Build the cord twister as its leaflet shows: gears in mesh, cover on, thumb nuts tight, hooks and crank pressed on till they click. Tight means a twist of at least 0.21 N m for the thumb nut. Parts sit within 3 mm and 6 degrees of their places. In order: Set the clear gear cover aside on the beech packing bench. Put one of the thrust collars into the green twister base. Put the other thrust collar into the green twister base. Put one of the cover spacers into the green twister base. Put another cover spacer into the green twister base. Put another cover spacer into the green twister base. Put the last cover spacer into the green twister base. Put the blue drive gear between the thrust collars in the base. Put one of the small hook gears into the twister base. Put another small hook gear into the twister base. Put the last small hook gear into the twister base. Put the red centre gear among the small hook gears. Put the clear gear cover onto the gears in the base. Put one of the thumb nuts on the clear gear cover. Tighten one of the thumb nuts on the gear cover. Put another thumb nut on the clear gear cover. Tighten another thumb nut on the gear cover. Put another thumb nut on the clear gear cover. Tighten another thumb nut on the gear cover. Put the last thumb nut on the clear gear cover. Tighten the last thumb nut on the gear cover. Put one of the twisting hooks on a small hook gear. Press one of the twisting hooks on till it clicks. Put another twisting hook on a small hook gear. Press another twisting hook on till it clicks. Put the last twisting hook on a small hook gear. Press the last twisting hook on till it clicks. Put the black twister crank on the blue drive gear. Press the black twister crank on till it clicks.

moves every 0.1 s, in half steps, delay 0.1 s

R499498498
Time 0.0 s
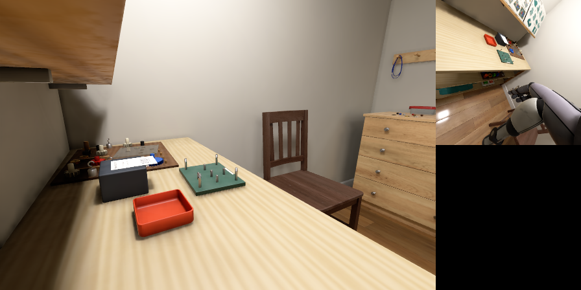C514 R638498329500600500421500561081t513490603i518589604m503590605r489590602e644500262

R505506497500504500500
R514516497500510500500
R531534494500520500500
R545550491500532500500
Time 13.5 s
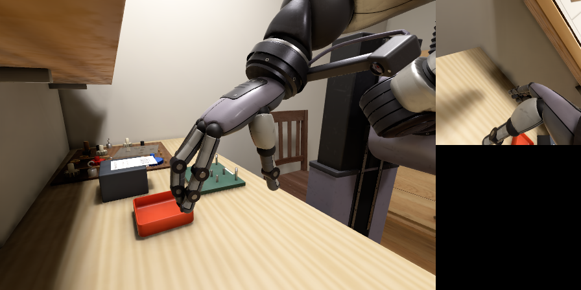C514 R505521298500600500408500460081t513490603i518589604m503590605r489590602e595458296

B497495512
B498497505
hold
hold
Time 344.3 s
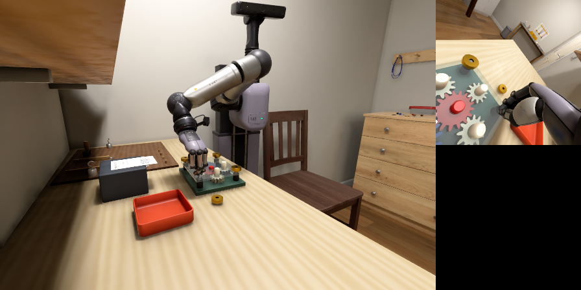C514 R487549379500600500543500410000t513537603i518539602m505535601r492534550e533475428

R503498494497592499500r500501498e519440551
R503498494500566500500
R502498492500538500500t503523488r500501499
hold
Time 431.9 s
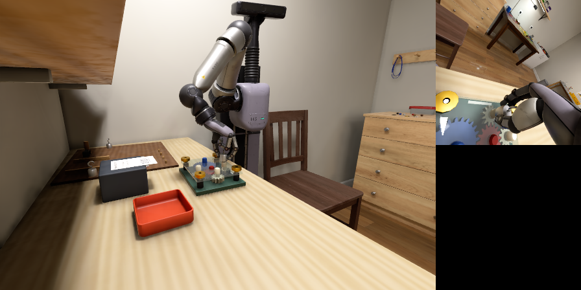C514 R505543400500600500597500475016t513524604i520551605m505554605r492536547e518449442

R498508501
R497506504
R500504509
R505504509t500513496i499495498m500492497
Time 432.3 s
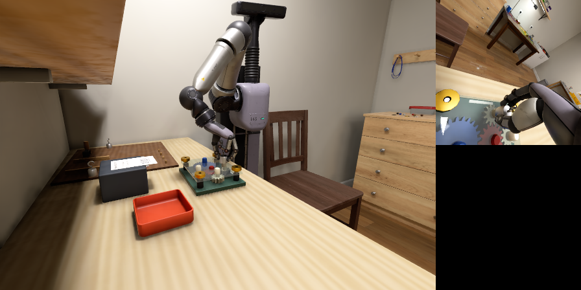C514 R505545400500600500597500475016t513524604i520551605m505554605r492536547e518450442

R509502504t501515496i499494498m500491497
R508500498t501513496i499495498m500492497
R503498494t501511497i499496499
R499500494
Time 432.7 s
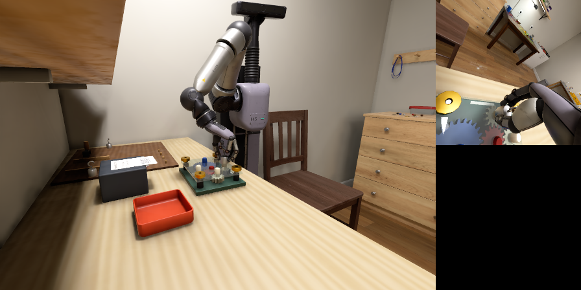C514 R506545401500600500597500475016t512524604i520551605m505554605r492536547e518450442

R496502497
R498506501
R500508504
R501508506
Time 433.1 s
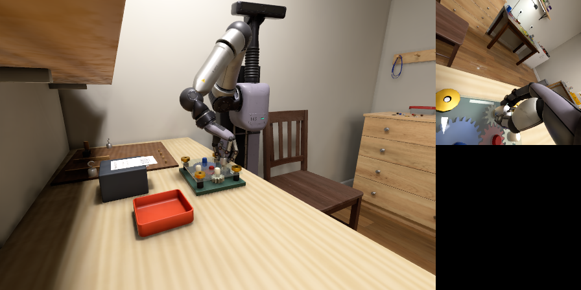C514 R505546400500600500597500475016t513524604i519551605m505554605r492536547e518450441

R503506505
hold
Rt499512496i499495498
Rt499514496i499494498
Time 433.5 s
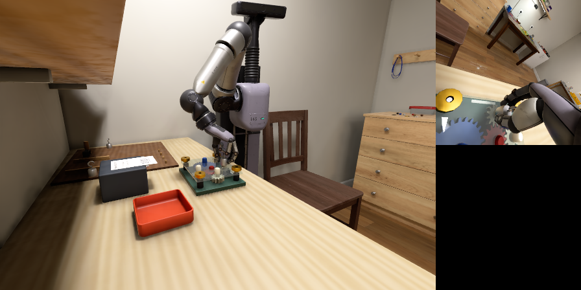C514 R505547401500600500597500475016t513524604i519551605m505554605r492536547e518451441

Rt500516495m500491496
Rt500517495i499494498
Rt500508498i500497499m500495498
Rt500499500i500501500m500500501
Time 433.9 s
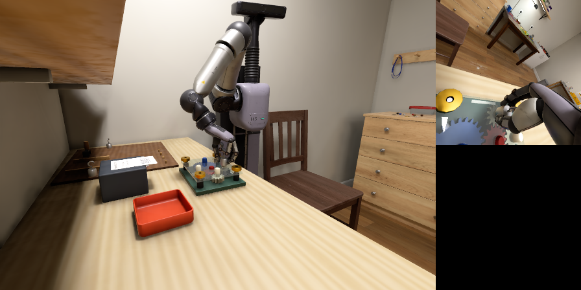C514 R505547401500600500597500475016t512524604i519550605m505554605r492536547e518451441

Rt500498500i500502500m500501500
Rt500497500i500503500m500503500
Rt500497500i500504500m500504500
Rm500503500
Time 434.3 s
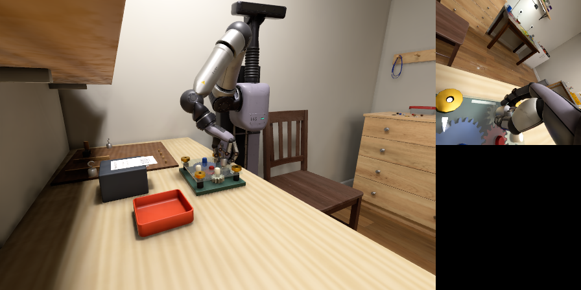C514 R505547401500600500597500475020t512521604i519553605m505556605r492536547e518451441

R501498502t500499500i500505500r500499503
Rr500499504
R501492502r500499504
R501482502r500499505
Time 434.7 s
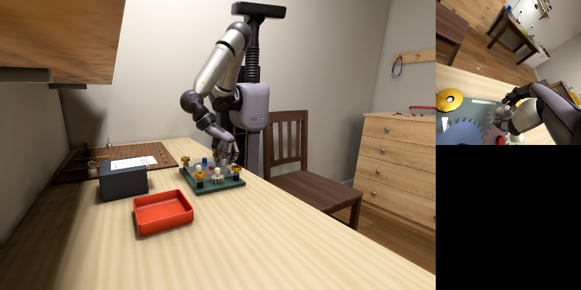C514 R505547401500600500597500475026t512519604i520558605m505559605r492535550e518451441

R501474502m501500500
R501468502r500499503
R501472502
Rr500500501
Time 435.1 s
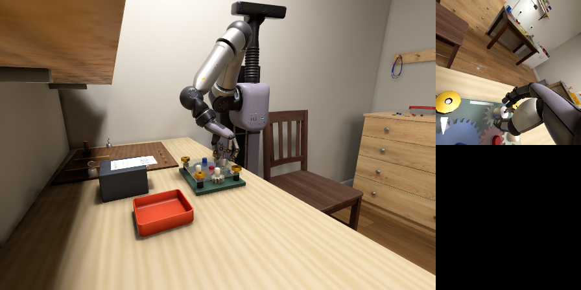C514 R505544401500600500597500475027t512519604i520559605m505559605r492534555e518449442

hold
hold
R503498501t500505500i500496500m500495500
hold
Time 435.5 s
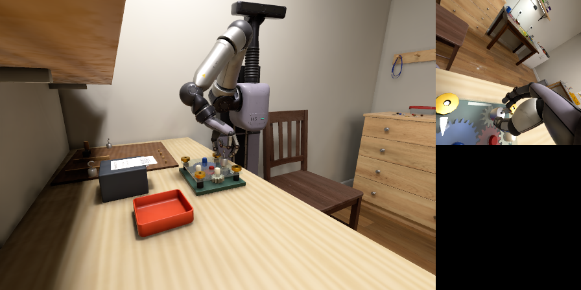C514 R505542401500600500597500475027t512519604i520559605m506559605r492534556e519449444

Ri500496500m500495500
Rt500504500i500496500m500495500
Ri500496500m500495500
Rt500503500i500495500m500495500
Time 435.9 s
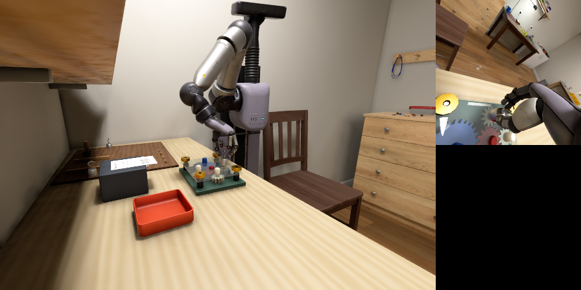C514 R505542401500600500597500475016t512524604i520554605m506553605r492534556e519449444

Rt500504500i500495500
Rt500504500
Rt500502500i500499500
Rt501504499i500497499m499497499r500500499
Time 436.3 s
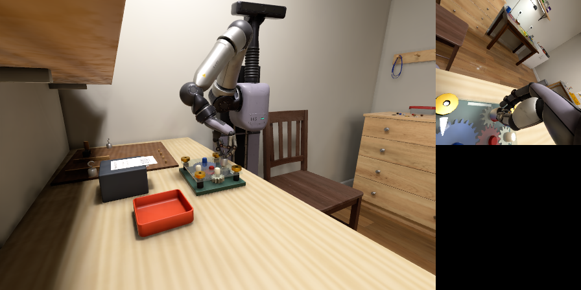C514 R505542401500600500597500475007t512529604i520548605m506548605r492534556e519449444

R501502502t500502500i500499500m499500500r499500500
R501508502t501506498i500497499m500497498r500500499
R501514502t501513495i499494498m500494497r500500498e489502492
R503518501t502516493i498492497m500491496
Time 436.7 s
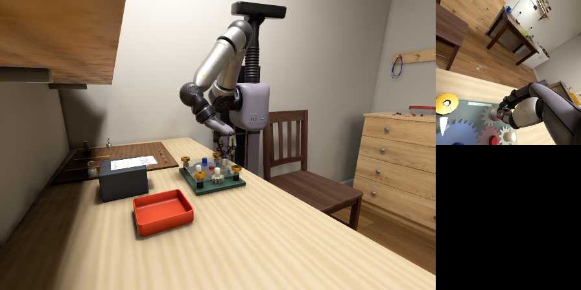C514 R505542401500600500597500475001t513532604i520546605m505546605r491534555e519449443

R501520502t501510496i499496498m499494498r500500498
R501526502t500511496i499496499r500500498
R501526502t501511496r500500498
R502526499r500500498
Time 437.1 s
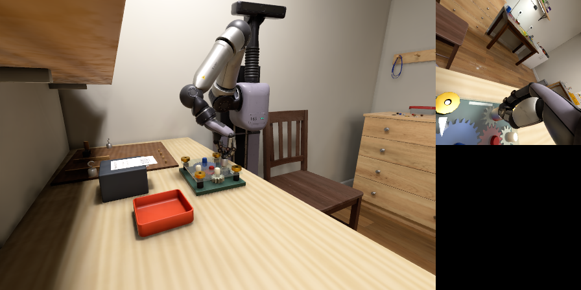C514 R505543401500600499597500475000t513535602i519542604m505545604r491534552e518449443

Rt501509497i500498499r500500498
Rt501508497i500499499m501496498r500500498
Rt500506498m501497499r500501498
Rt500505499i500499500r500501498
Rt500509497i500498499m500495498
R503516501t500508498m500496499r500501499
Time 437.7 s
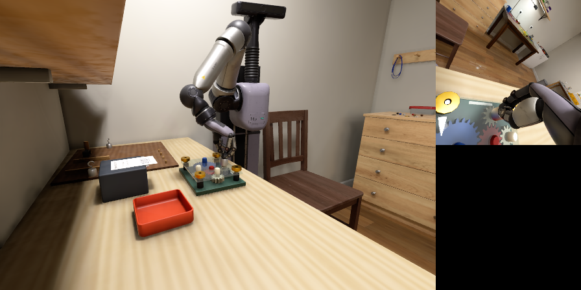C514 R505543401500600499597500475000t514535602i519542604m505545604r491535548e518449442

R501506502t500507498i499499500r500501499
R501498502
R503490501t500505498i500499500m500497499
Rt500502499m500499499
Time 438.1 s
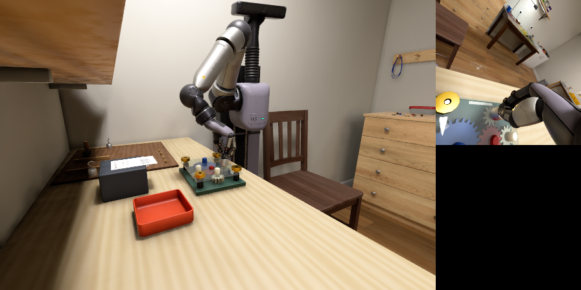C514 R505543401500600500597500475000t514535603i519543604m505545604r491536547e518449443

R502490504t500499500i501501500m500501500
Rt500498500i500502500m500502500
R501496502t500497500i500503500m500503500
Rt500496500i500504500m500504500
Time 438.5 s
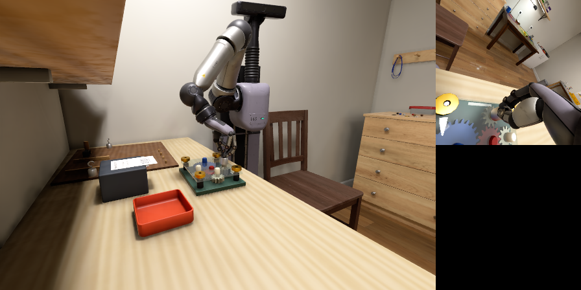C514 R505542401500600500597500475000t514533603i520545604m506547604r491536547e518448444

Rt499488501i501513501m500512501r500499504
Rt499489501i500513501m500512501r500498505
Rt499491501r500498506
Ri500505500r500499504
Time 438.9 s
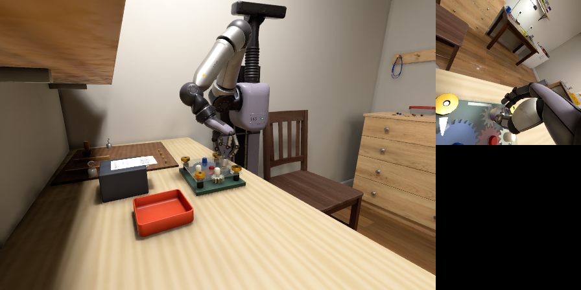C514 R505542401500600500597500475023t513522604i520557605m506558605r491534551e518448444

Rt500497500r500500503
hold
R501500502
R501508502
R501518502
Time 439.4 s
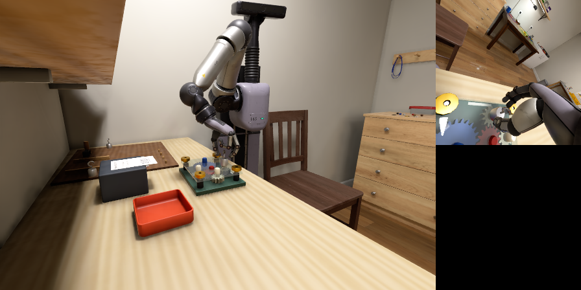C514 R505542401500600500597500475029t513518604i520561605m506560605r491534555e518448444

R503524501
R503524501
R503518501
hold
